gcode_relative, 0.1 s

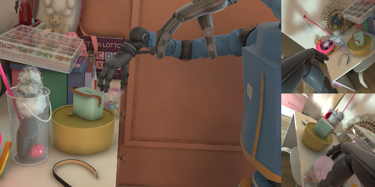R 626 -168 112, 11 11 -99, 69 70 15, 76, tips 17 1 124, 28 93 125, 6 94 125, -14 43 56. L 460 296 356, 0 0 -100, -100 0 0, 96, tips 17 13 122, 29 -106 123, 6 -107 125, -18 -107 121. Camera 601 1053 515, -6 -94 -33, -100 4 7

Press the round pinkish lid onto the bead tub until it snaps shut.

T1 G91 G1 X1.4 Y0.8 Z-0.1 A0.0 B0.0 C0.0 S61.2
